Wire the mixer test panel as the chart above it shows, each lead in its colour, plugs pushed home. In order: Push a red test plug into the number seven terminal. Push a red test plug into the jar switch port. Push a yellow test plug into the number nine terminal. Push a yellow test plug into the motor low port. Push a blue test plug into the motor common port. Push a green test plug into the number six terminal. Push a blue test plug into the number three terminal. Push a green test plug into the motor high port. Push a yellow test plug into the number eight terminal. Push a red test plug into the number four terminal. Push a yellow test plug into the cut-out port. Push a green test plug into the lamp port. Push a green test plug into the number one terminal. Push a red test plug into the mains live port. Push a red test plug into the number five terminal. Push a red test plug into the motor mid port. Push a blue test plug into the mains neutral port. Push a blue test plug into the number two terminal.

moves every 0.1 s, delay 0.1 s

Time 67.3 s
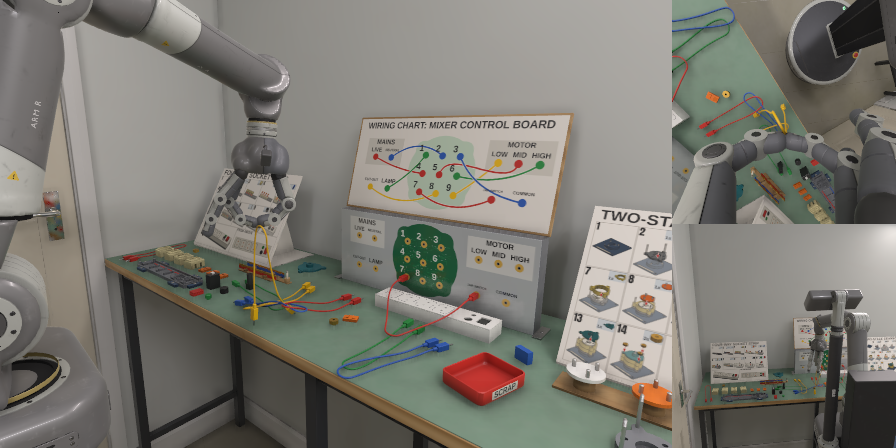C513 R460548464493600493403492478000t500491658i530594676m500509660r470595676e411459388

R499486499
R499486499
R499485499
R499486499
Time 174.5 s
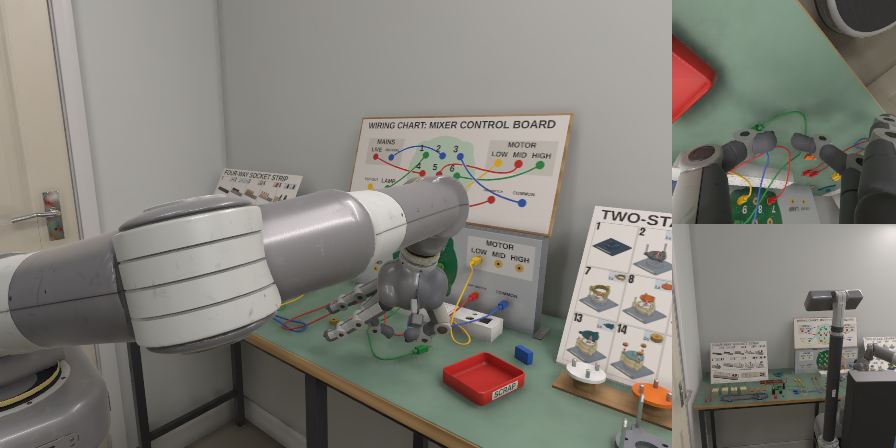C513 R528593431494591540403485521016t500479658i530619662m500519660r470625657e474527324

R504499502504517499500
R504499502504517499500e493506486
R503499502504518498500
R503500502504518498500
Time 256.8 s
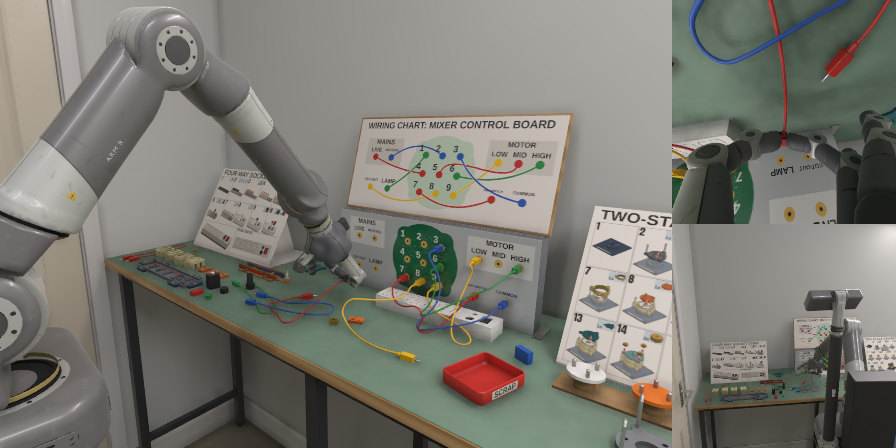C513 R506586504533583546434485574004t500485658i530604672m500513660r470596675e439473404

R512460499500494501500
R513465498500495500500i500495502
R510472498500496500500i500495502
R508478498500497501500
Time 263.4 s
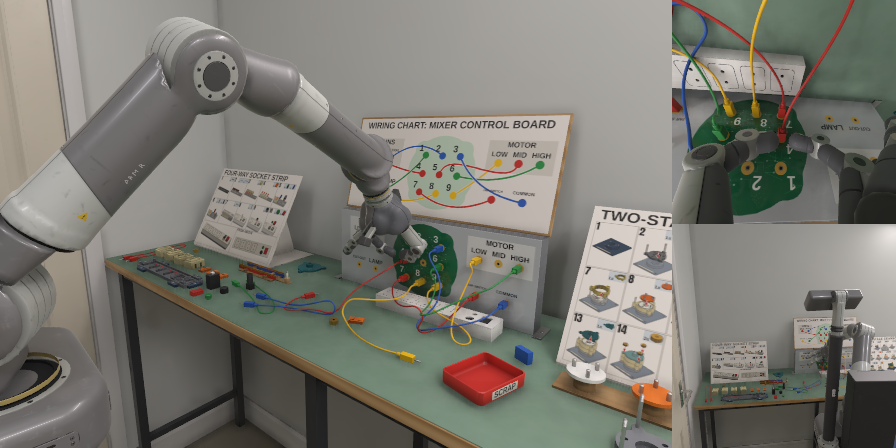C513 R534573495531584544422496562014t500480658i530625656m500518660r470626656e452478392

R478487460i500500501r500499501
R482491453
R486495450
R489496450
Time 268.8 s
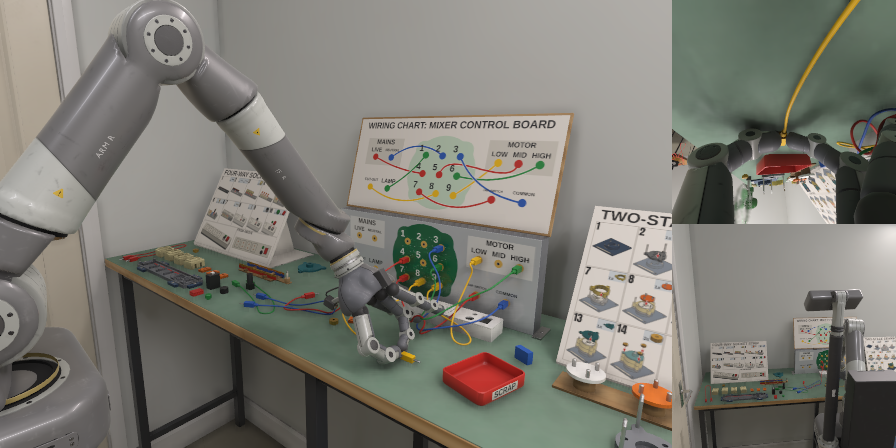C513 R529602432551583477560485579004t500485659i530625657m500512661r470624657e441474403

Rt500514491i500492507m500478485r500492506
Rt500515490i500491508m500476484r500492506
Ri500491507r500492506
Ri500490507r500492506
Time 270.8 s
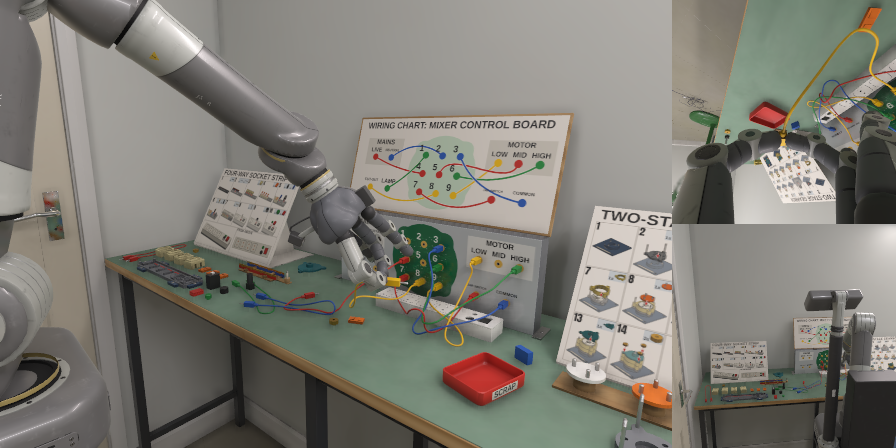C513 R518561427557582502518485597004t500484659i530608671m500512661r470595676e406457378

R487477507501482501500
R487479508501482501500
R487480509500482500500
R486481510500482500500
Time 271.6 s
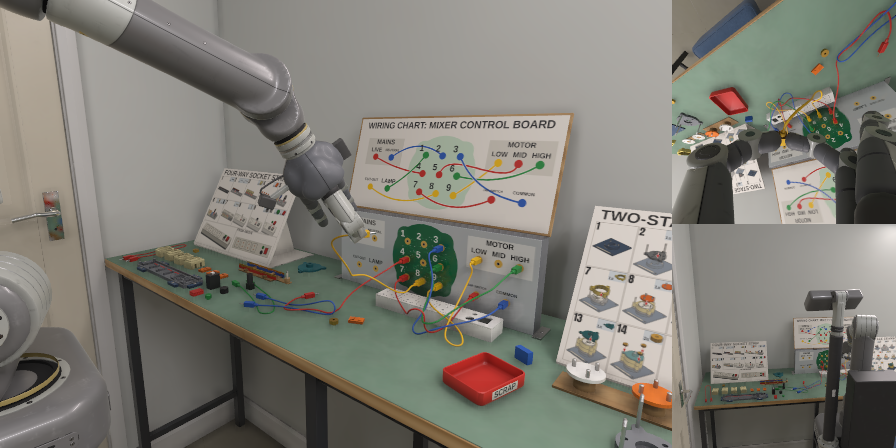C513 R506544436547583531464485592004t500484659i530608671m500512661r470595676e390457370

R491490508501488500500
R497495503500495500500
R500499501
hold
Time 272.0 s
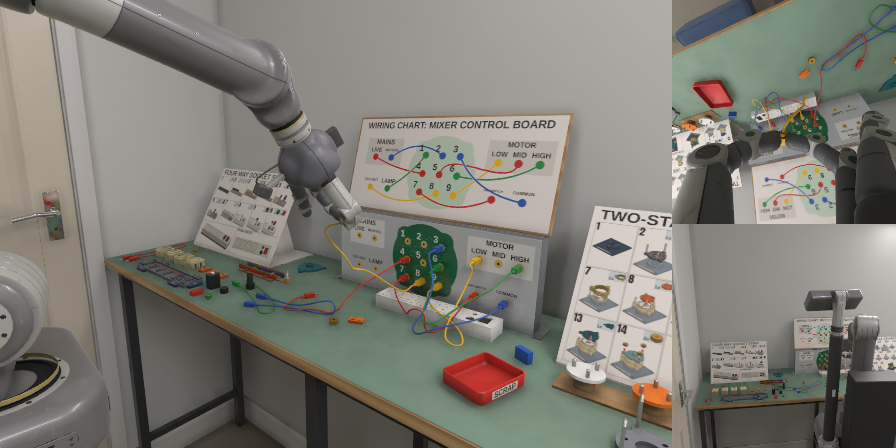C513 R503541438543583536454485588004t500484659i530608671m500512661r470595676e389457369

hold
hold
Rt500516490i500505496r500508496
Rr500513493
Rr500513492
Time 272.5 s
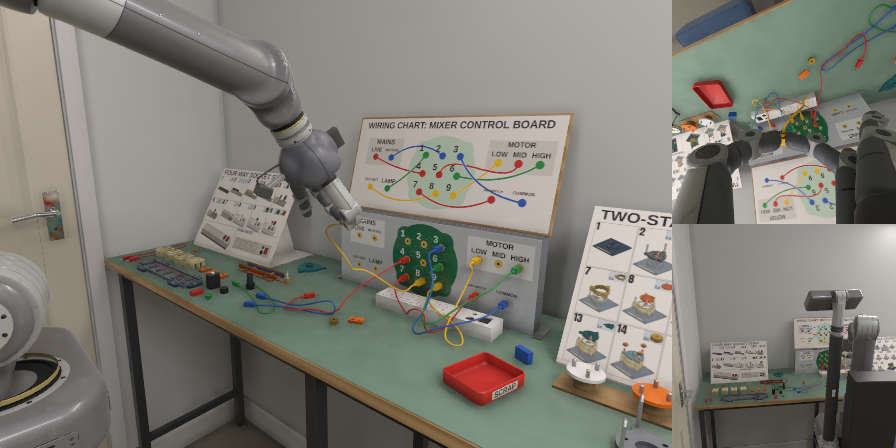C513 R503541438543583536455485588004t500485659i530608670m500512661r470604672e389457369

Rr500513492
Rr500513491
Rr500512491
Ri500505496r500512490
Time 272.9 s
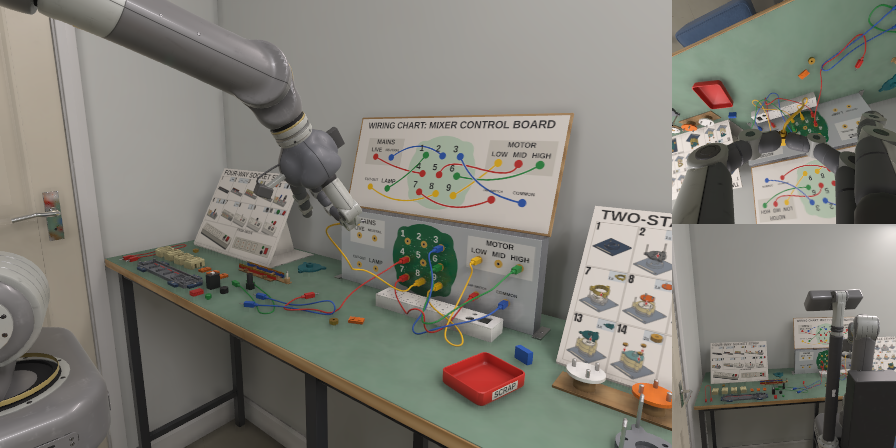C513 R503541438543583536455485588004t500485659i530607671m500512661r470619661e389457369

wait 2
Ri500505496
Rr500501499
hold
Ri500505496
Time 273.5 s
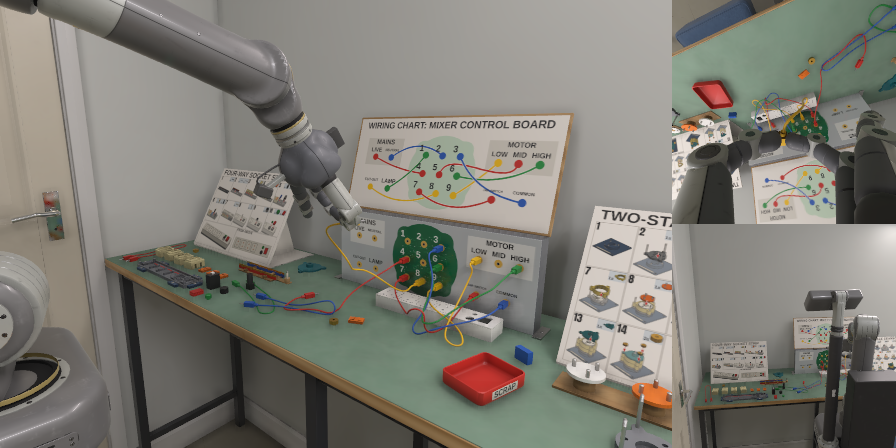C513 R503541438543583536455485588004t500485659i530605672m500512661r470626655e389457369

hold
hold
Ri500505497
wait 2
R494502510500497500500
R489505521499494500500
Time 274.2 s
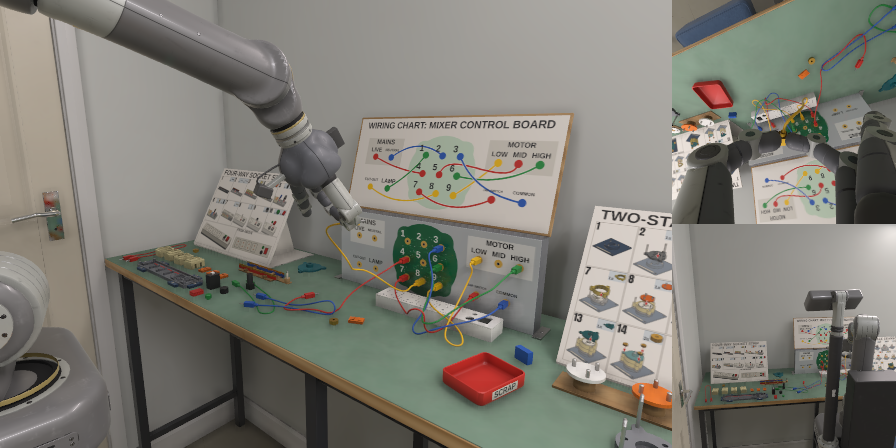C513 R501542441542583538452485586004t500485659i530609669m500512661r470626655e389457369

R485508530498492499500
R482509536498490499500
R481510539498489499500
R482512542498489499500
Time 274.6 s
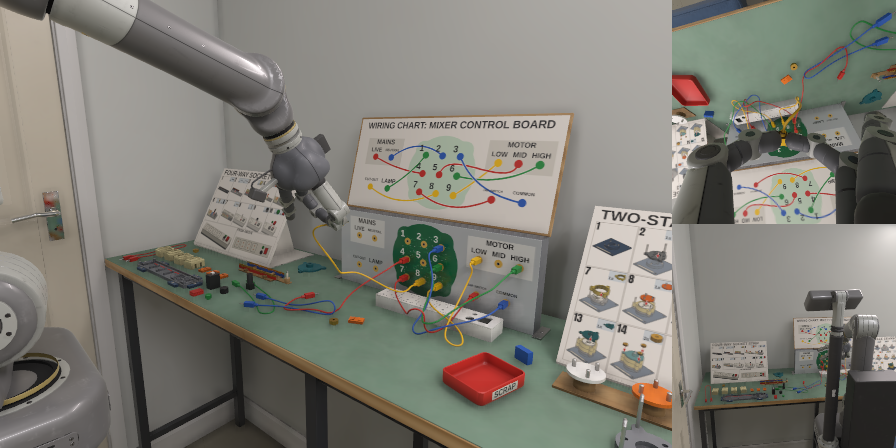C513 R493546457537584540439489579004t500485659i530610669m500512661r470626655e393456372

R483513543499490499500
R485514543499491499500
R488516543499492499500
R491519543499493499500
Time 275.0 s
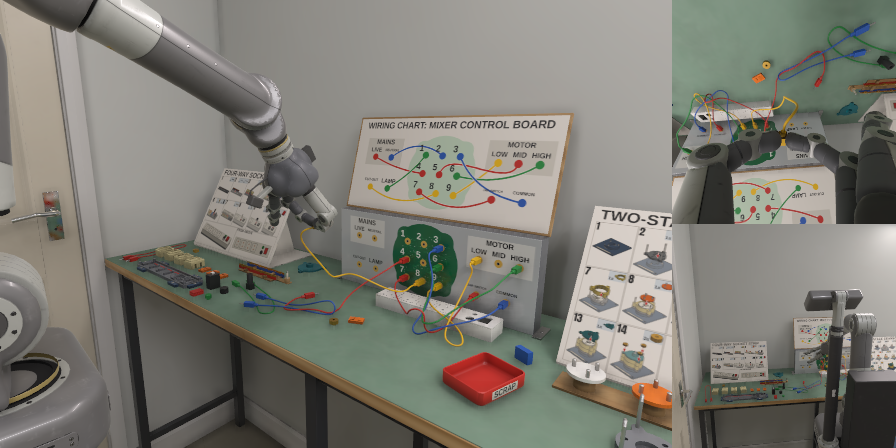C513 R487553476533584543429492570004t500485659i530610669m500512661r470626655e401457379

R497521543500495499500
R501524542
R505525540501499500500
R509522540501499500500
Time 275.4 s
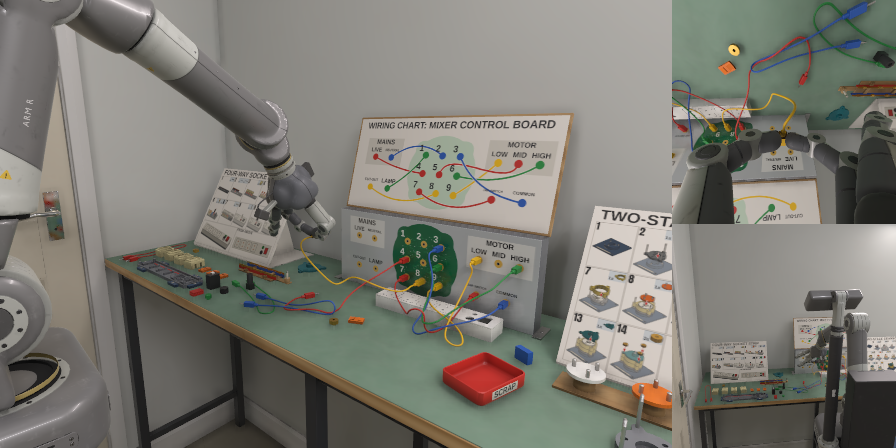C513 R487563493531584543427492568004t500485659i530610669m500512661r470626655e413460392

R515510538501498500500
R521500535501498499500
R523502528501498499500
R521513523501498500500
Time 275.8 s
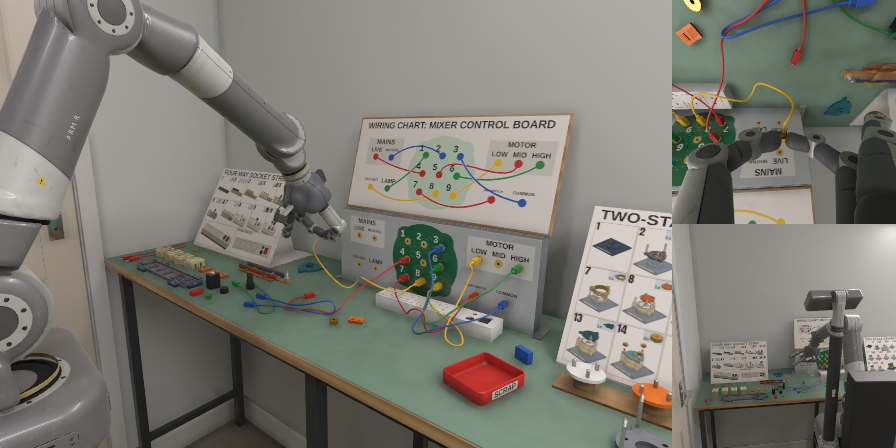C513 R495566509530584544425492565004t500485659i530610669m500512661r470626655e424466403

R518528517
R514539512
R511542510
R511538511
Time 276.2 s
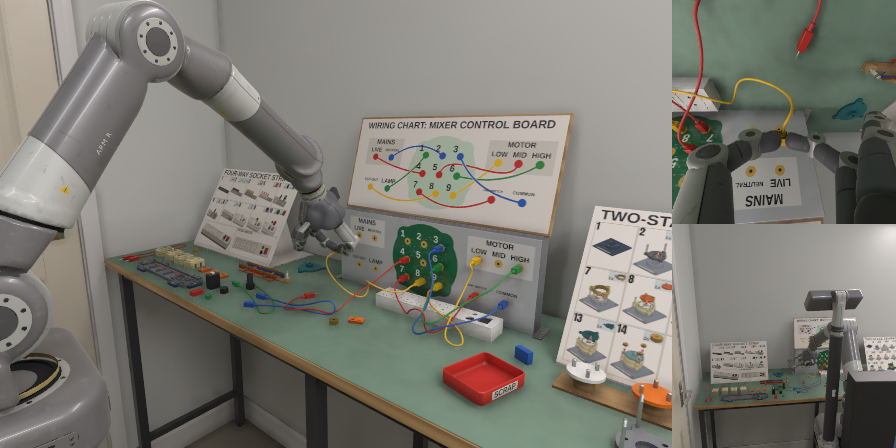C513 R502581515529584545424492565004t500485659i530610669m500512661r470626655e433474413

R512528511
R511516510
R506506506500499499500
R502501502
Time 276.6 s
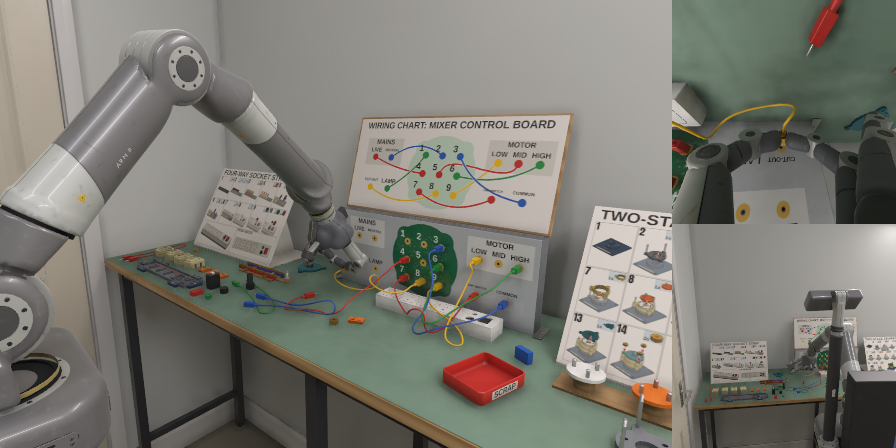C513 R506590520530584545424492564004t500485659i530610669m500512661r470626655e438480418

hold
hold
hold
hold
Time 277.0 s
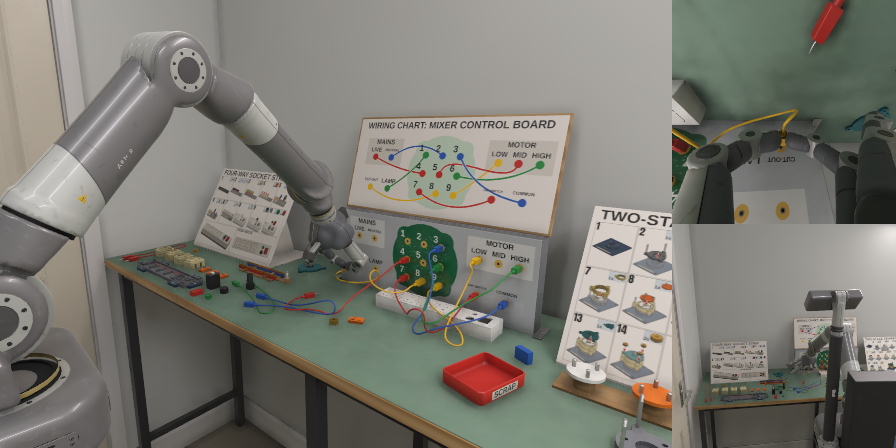C513 R506590520530584545424492564004t500485659i530610669m500512661r470626655e438480418

R500500500
R501501501500500501500
R503501502
R504500503
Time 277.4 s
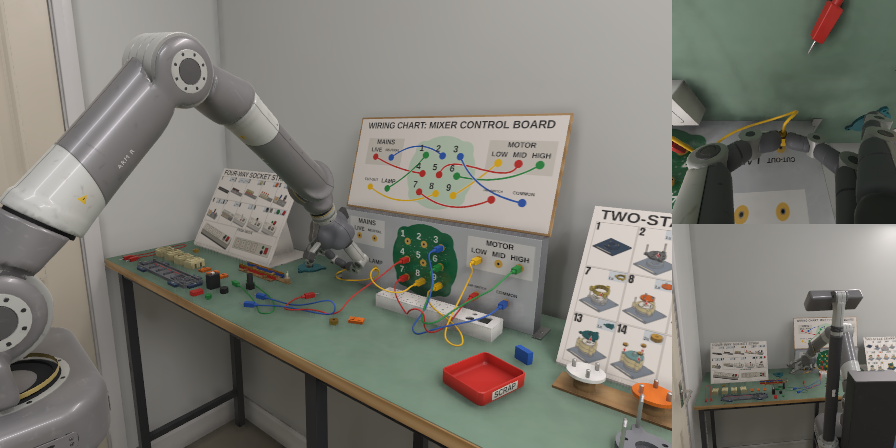C513 R507590521529584545424492564004t500485659i530610669m500512661r470626655e439481418

R503499504
R503499503
R503500502
R503500502
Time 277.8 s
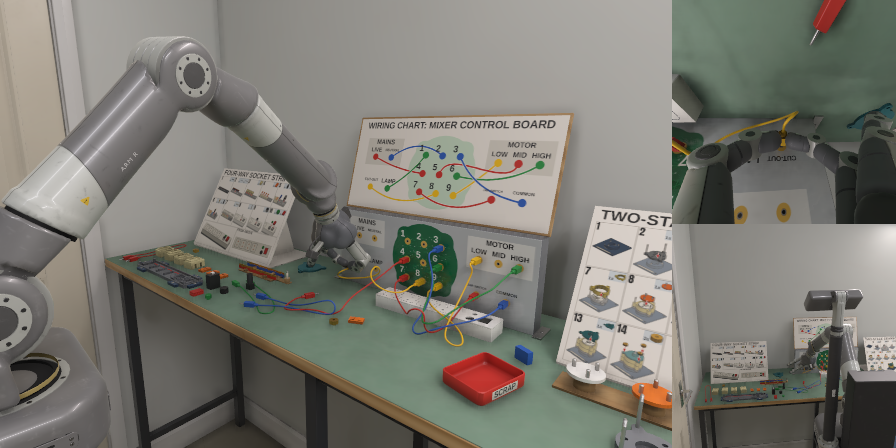C513 R508590522529584545424492564004t500485659i530610669m500512661r470626655e440482419

hold
hold
hold
hold
R503501504
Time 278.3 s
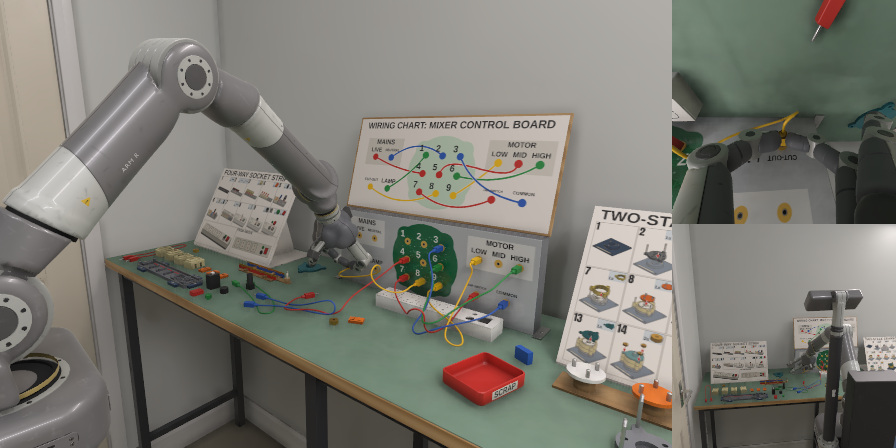C513 R508590522529584545424492564004t500485659i530610669m500512661r470626655e440482420

R506501507
R508502509
R508501509
R507502507
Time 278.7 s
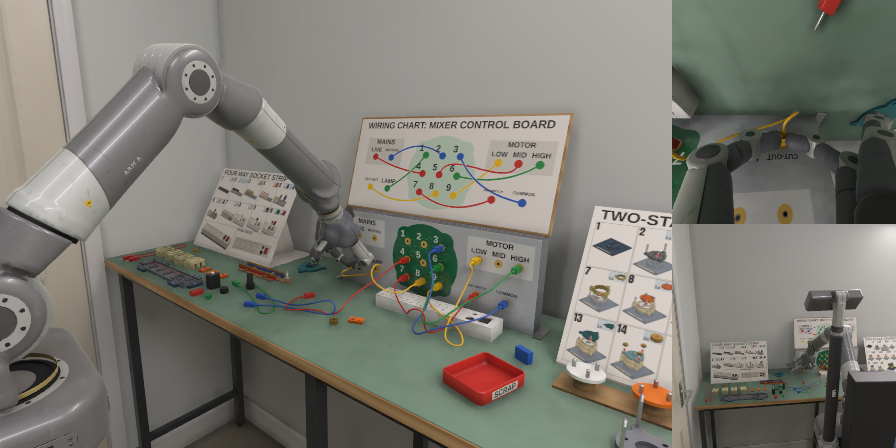C513 R510590524529585545424492564004t500485659i530610669m500512661r470626655e442485421

R505501505
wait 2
R502500502t500508496i500503498m500487493
R500499500t500499500i500501500m500499500
R499499499t500498500m500501500
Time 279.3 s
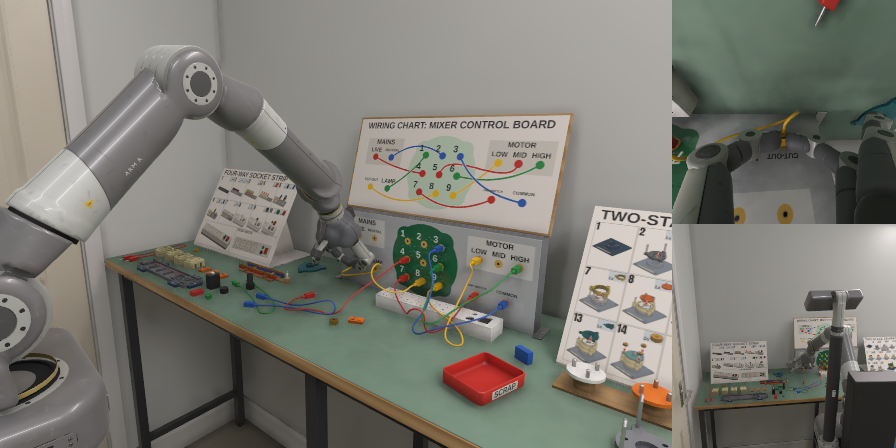C513 R510590524529584545424492564004t500484659i530611668m500512661r470626655e441484421

R499497498t500497500i500499501m500503500
R495491495t500496500i500499501m500505500
R490483491t500495500i500505497m500507500
R481476485500499500500t500497499i500509493m500505499r500499501
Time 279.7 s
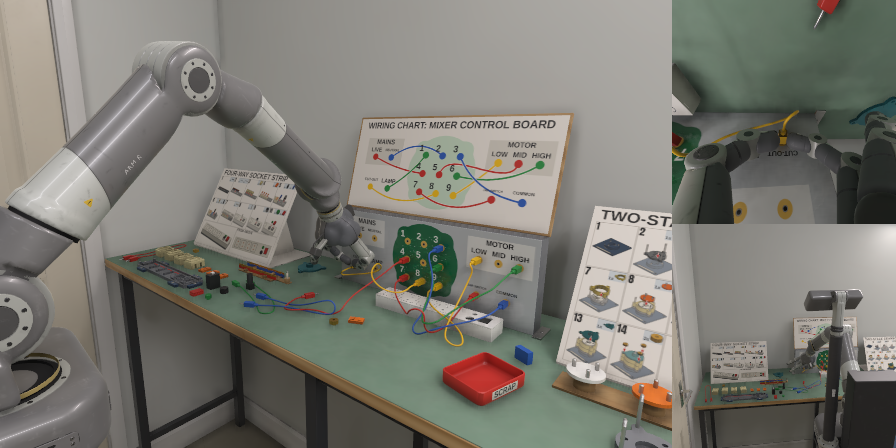C513 R508587523529584545424492564010t500481659i530610669m500515661r470626655e439481418

R474475481499497501500i500507495
R471478485498491502500
R472484491496485503500i500505496
R476489496495483504500i500506494
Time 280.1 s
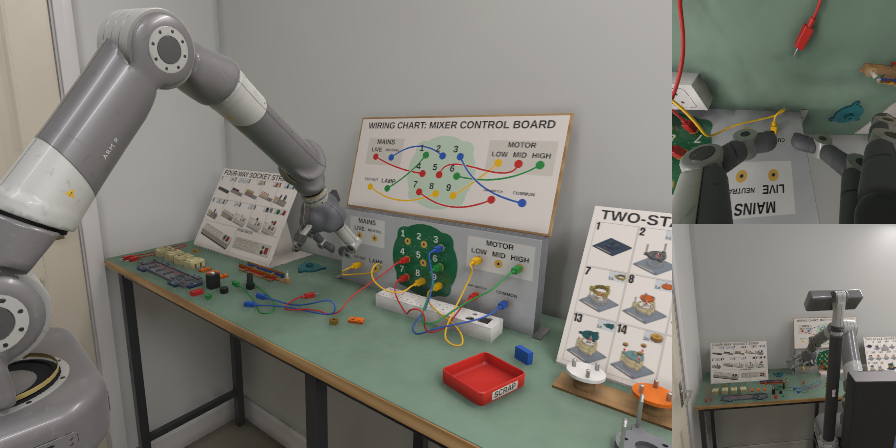C513 R497577516524585547418492557016t500479658i530617664m500519660r470625656e435473408

R477491499495483504500i500507494
R478492500496483504500
R479492500496482504500
R480493500495482503500
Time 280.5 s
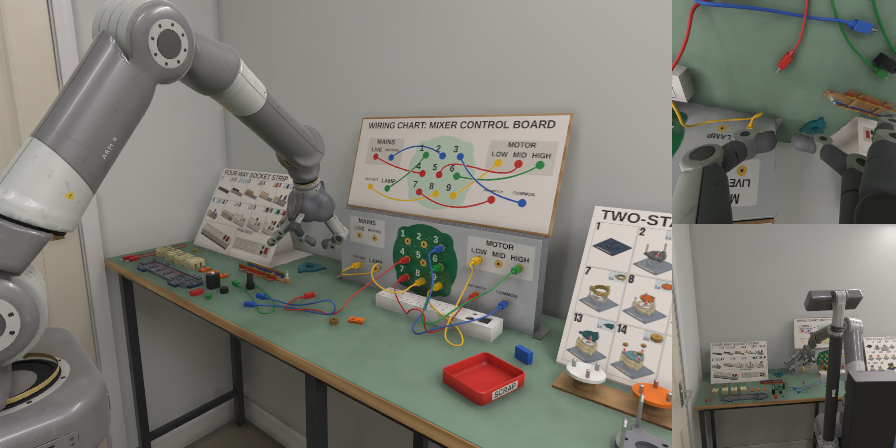C513 R486573515508589545406491534017t500479658i530623659m500519660r470625656e438473404

R480493501495482503500
R479493501495483503500m500499500
R480493500495483502500
R479493501494483502500
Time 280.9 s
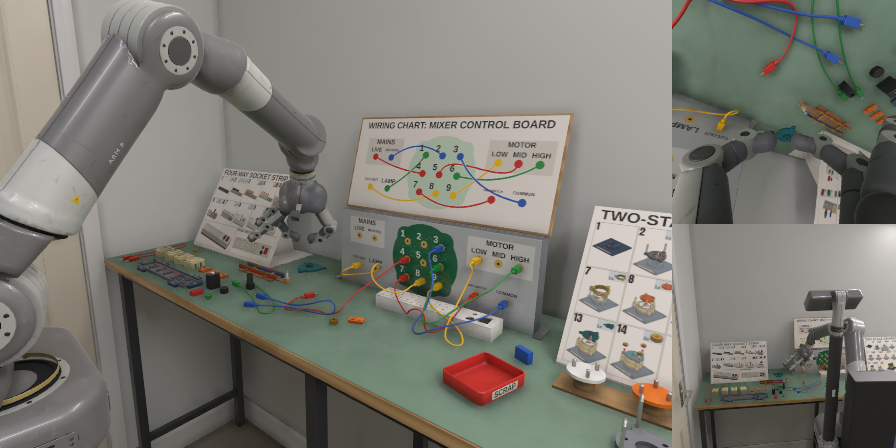C513 R476569515492593537401489505016t500479658i530624657m500519660r470625656e440474405

R479492501494483501500
R479492501495483501500
R479493501495483501500
R479493501494483500500
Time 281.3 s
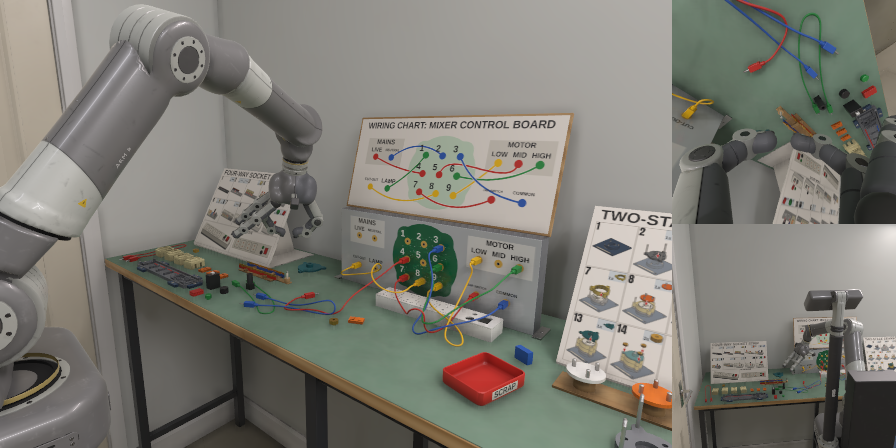C513 R467566515484595527402488483016t500479658i530624657m500518660r470625656e441477408

R479494501494483499500
R478500501495483499500
R480510501495484499500
R483526501495486499500
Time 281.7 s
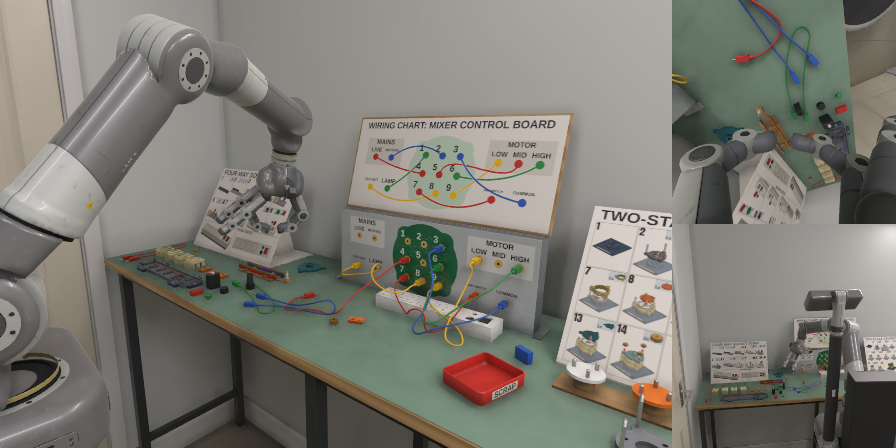C513 R458565515480597515410487459016t500479658i530624657m500518660r470625656e441479413

R487540501497490499500
R492546500498494500500
R496544499499497500500
R498536500
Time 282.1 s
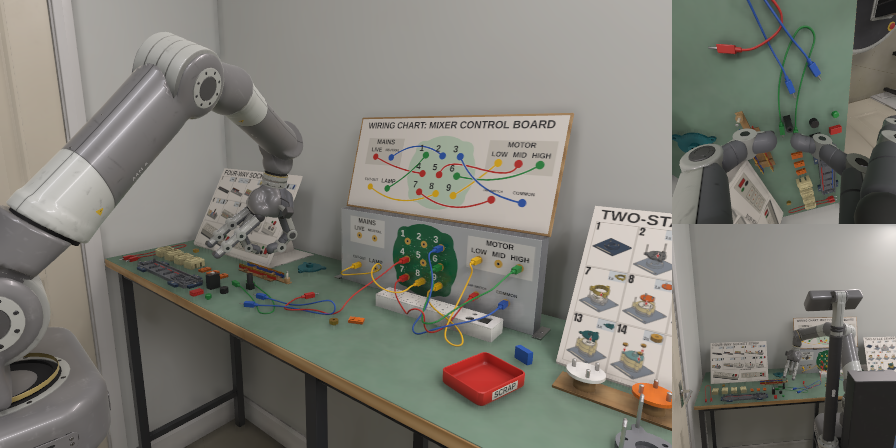C513 R453583515479597507416486448016t500479658i530624657m500518660r470625656e445485419

R499525500
R500513499
hold
hold
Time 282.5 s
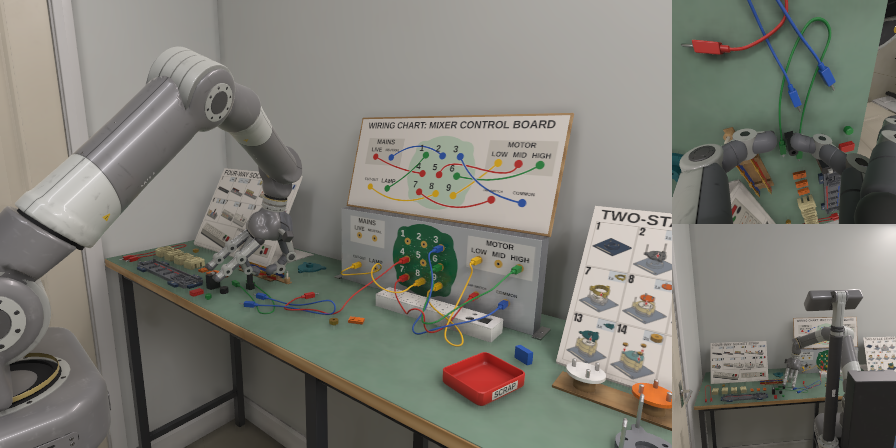C513 R453592515479598507416486447016t500479658i530624657m500518660r470625656e446487420

R500499500500499500500
hold
hold
R499506501
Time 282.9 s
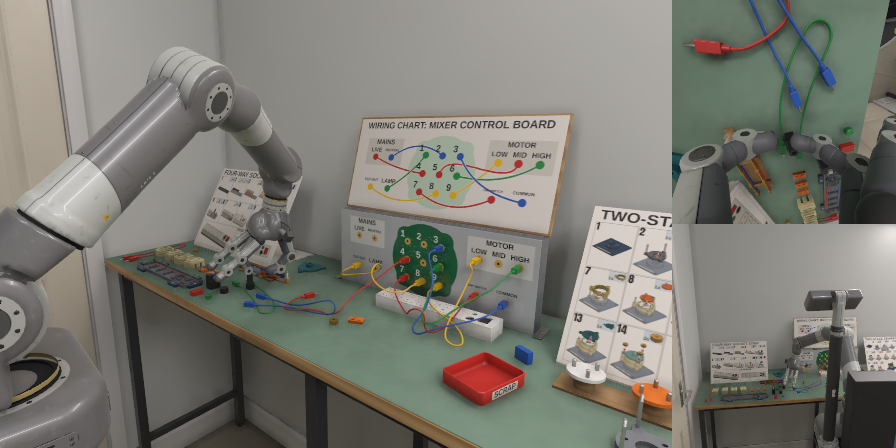C513 R453592515479598507417486447016t500479658i530624657m500518660r470625656e446487420

R499512501
R499516501501501499500
R499516501
R498515501
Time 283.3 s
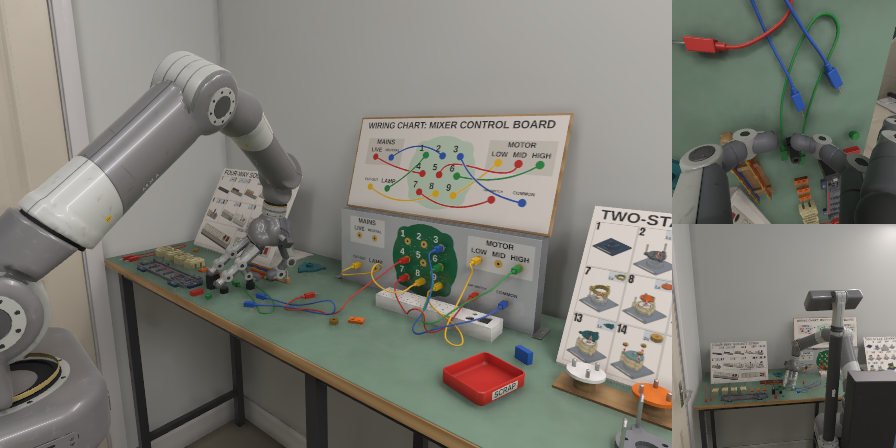C513 R452598515480598508416487447016t500479658i530624657m500518660r470625656e447489422

R499514501
R500512500
R500508500
R500504500
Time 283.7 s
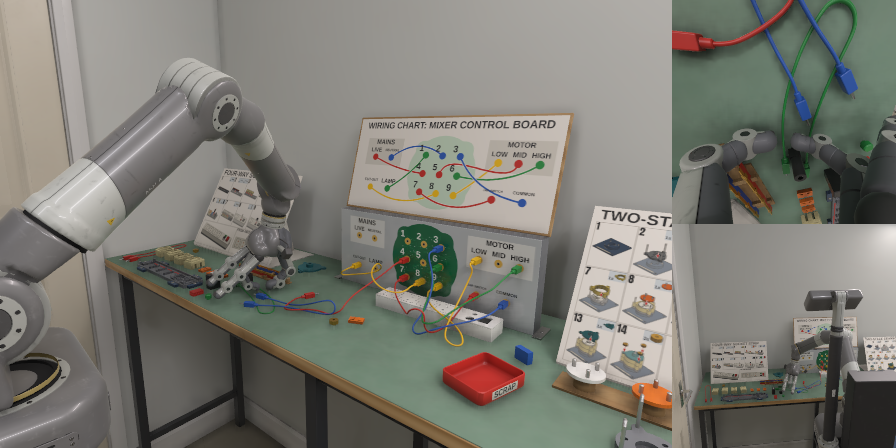C513 R452603516480598508416487447015t500480657i530624657m500518660r470625656e448491423

hold
R499502500
R499502500500500500500
hold
hold
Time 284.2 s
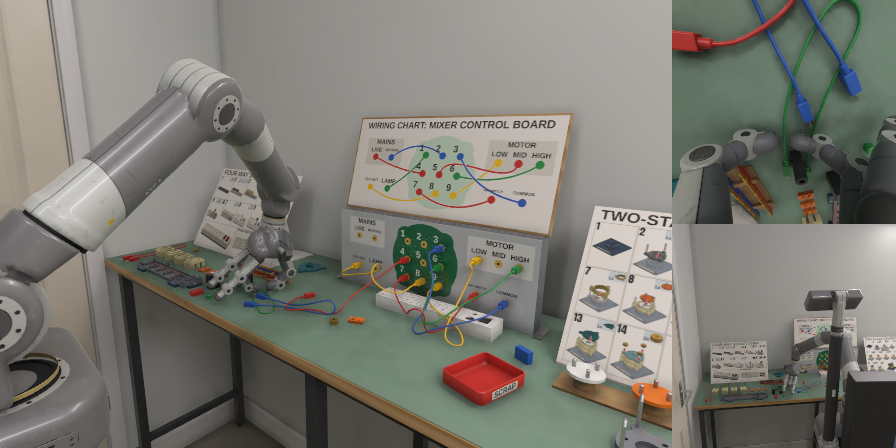C513 R452604516481598509416488447015t500480657i530624657m500518660r470625656e448491423

Rt500502502m500496500
Rt500503501m500495500
Rt500503501m500495500
Rt500504501m500495500
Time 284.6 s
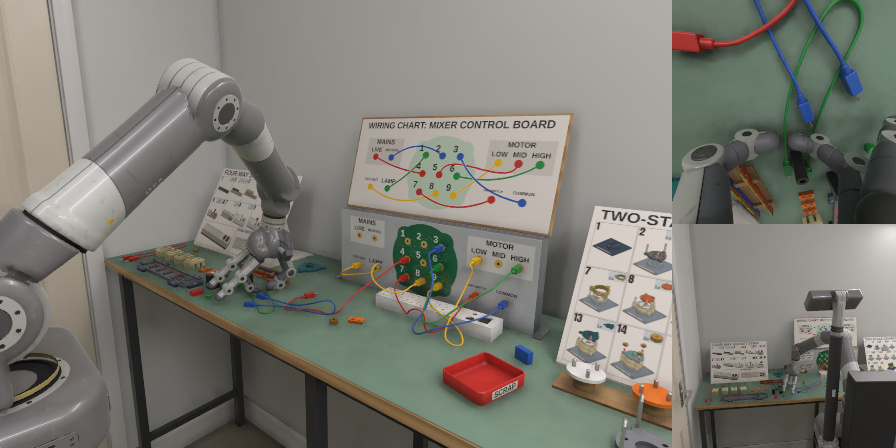C513 R452604516481598509416489447008t500482657i530624657m500513660r470625656e448491423

Rm500495500
Rt500503501m500495500
Rt500504500m500495500
Rt500504500m500495500
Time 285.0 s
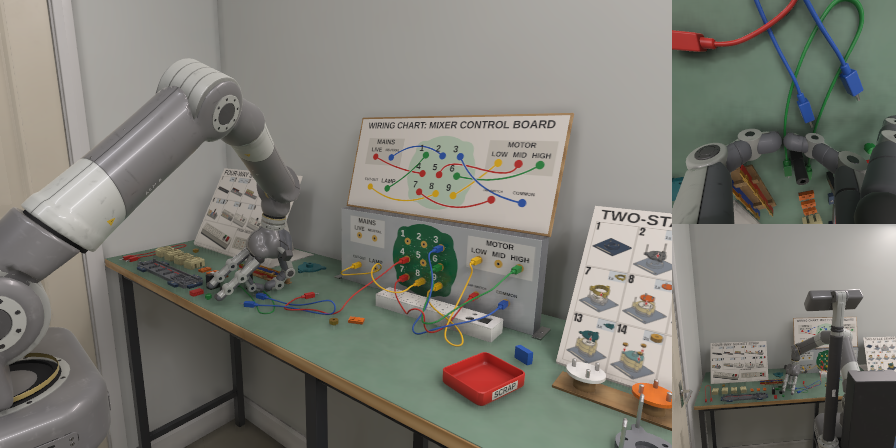C513 R452604516481598509416488447000t500486658i530624657m500508660r470625656e448491423

Rt500504500m500495500
Rt500504500m500495499
Rt500504500m500496499
Rt500505500m500496499
hold
Rt500505500
Rt500505499
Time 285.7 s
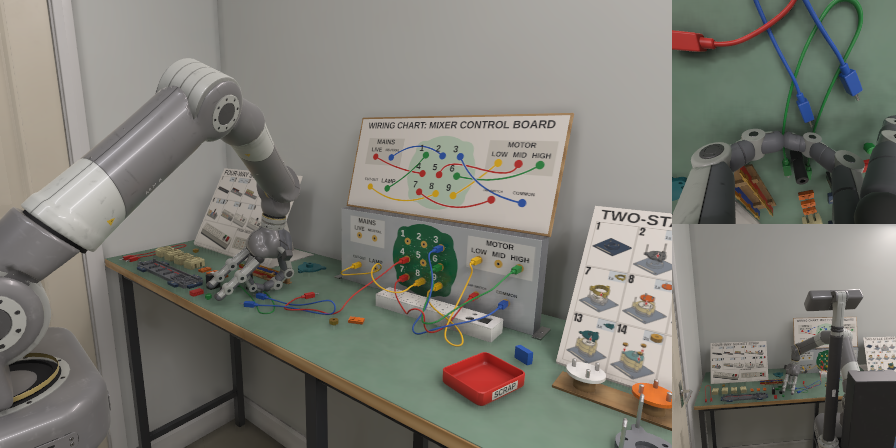C513 R452603516481598509416488447000t500489659i530624657m500507662r470625656e448491423

R501498501499498501500t500505499
R504494503499497502500t500506499m500497498
R509491506499497502500t500502498m500496497
R513491504499498502500t500503497i500499501m500492495r500497503
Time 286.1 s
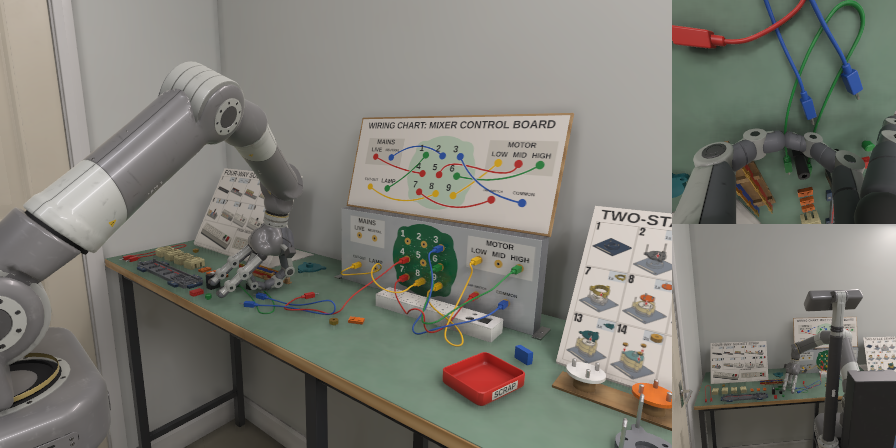C513 R455600517478597507418486444000t500490659i530624657m500509662r470625656e449493424

R515494500499500501500t500505496i500495504m500488493r500494505
R515496494499502500500t500507495i500491507m500486492r500493506
R515498491500503500500t500504497i500492506m500494495r500492506
R515499490500503500500i500493505m500495496r500492506
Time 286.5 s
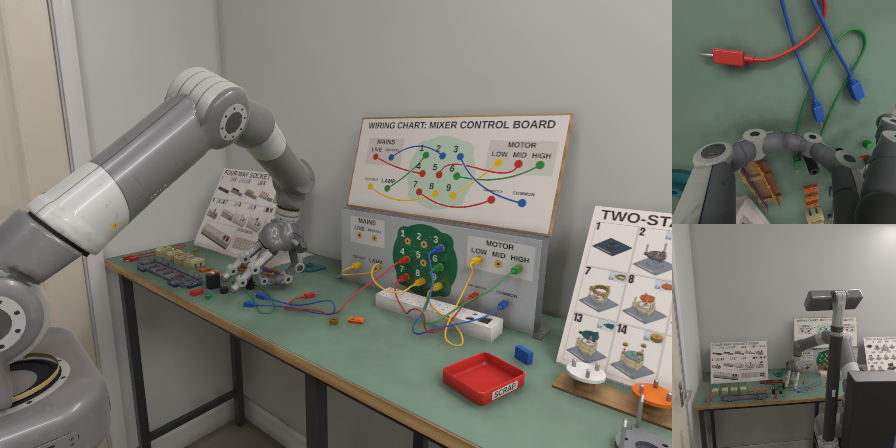C513 R461599515478597506417485446000t500490659i530617663m500508662r470618662e451494423

R515499489500503500500i500494504m500494496r500493505
R514499489500503500500t500506497i500492505m500490494r500493505
R513499490500503500500t500506496i500492505m500489493r500492505
R511499492500503500500i500492505m500489494r500492505
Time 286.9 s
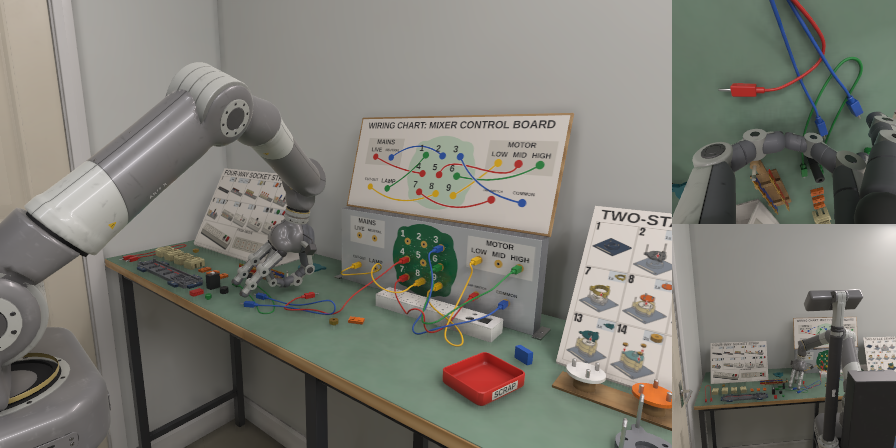C513 R468599510478597508414485450000t500490658i530607670m500508661r470608669e453492420

R506500495i500492505r500492505
Ri500492505m500489494r500492505
Ri500493504r500493504
R500500500
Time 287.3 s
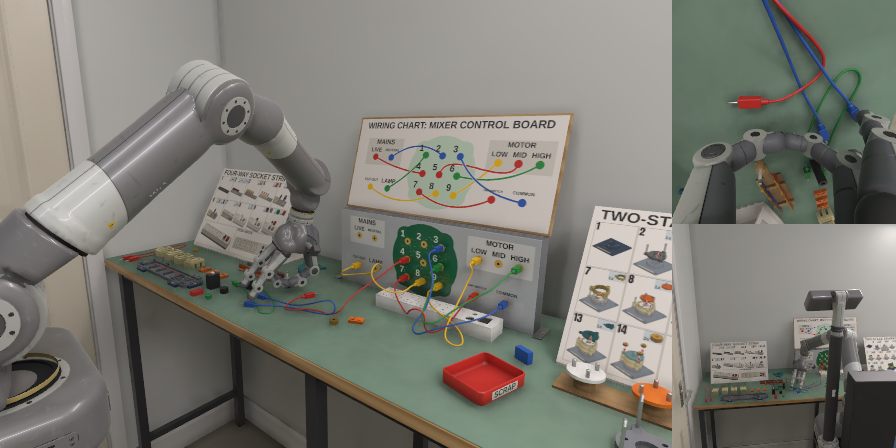C513 R469599510478597508414485451000t500490658i530599675m500508661r470600674e454492419

hold
Rr500498501
Ri500499500
hold
Rt500505497i500502499m500491494r500502499
Rt500498499i500514493m500499497r500513492
Rt500491501i500521487m500507499r500517490
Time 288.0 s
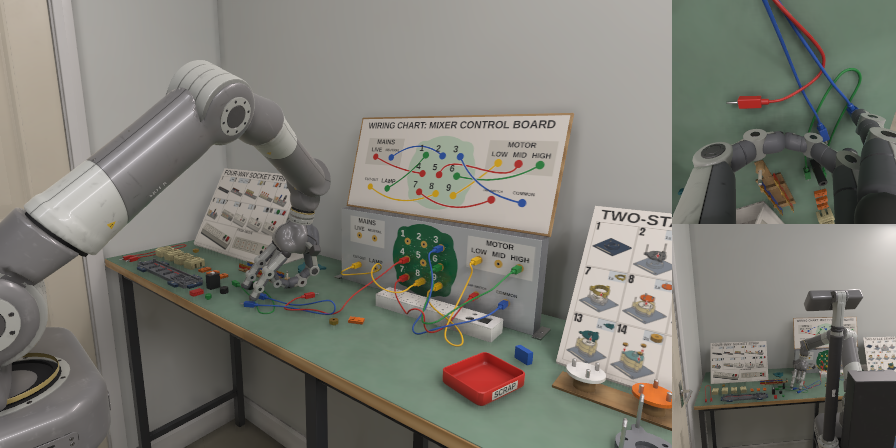C513 R469599510478597508414485451000t500489657i530605672m500509660r470603672e454492419

Rt500489501i500521486m500510500r500521485
Ri500516487r500516489
Rt500495500r500512491
Rm500502500
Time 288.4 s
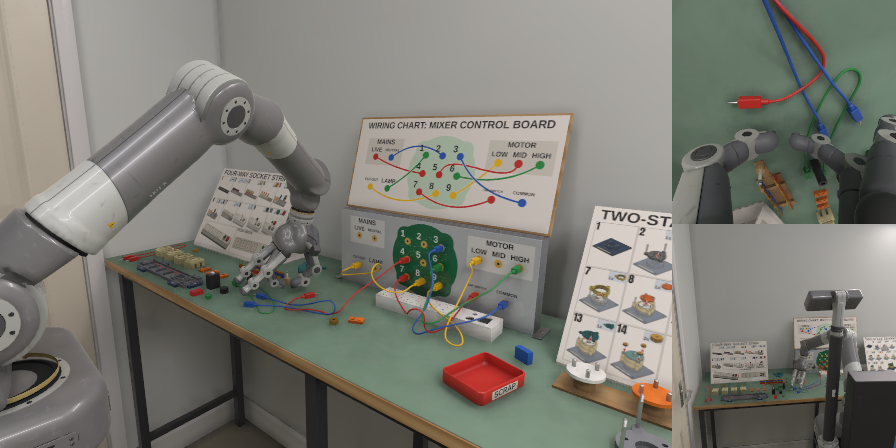C513 R469599510478597508414485451015t500480659i530621661m500518660r470623659e454492419

Ri500503497
Ri500503497
Ri500503497
R497498501i500503497
R491494503500499499500i500503497
R486491504500498498500i500503497
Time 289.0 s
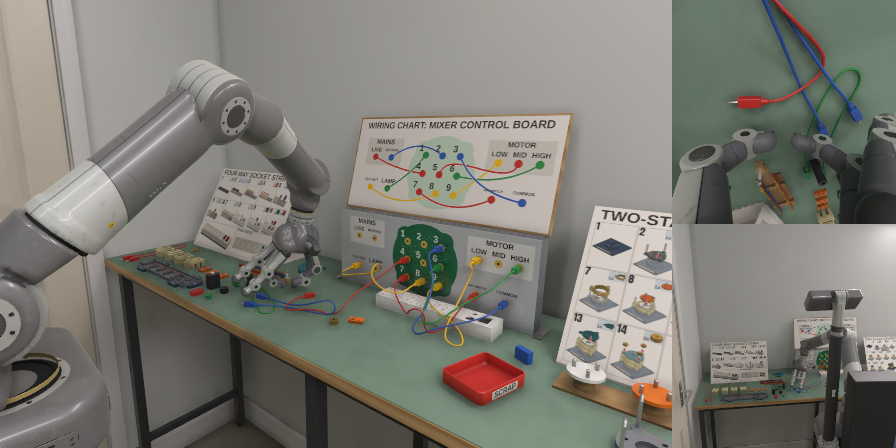C513 R468598510478597508414485451016t500479658i530617663m500518660r470624658e453491419

R484491504500498497500
R485493504500498497500i500505496
R484496505500498498500i500506495
R482499505500498498500
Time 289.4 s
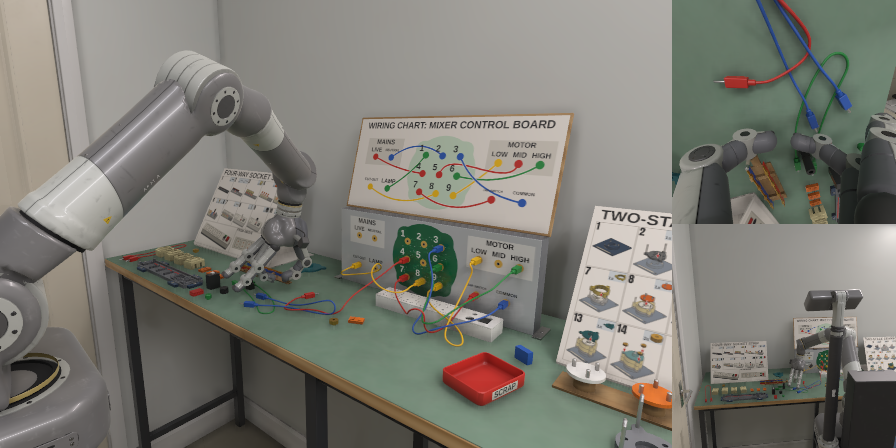C513 R460595512482598507415489448016t500479658i530618663m500518660r470624658e448488419

R483502505500499498500i500505496
R485505505500499498500i500505496
R487509505i500505496
R491513505501500499500i500503497
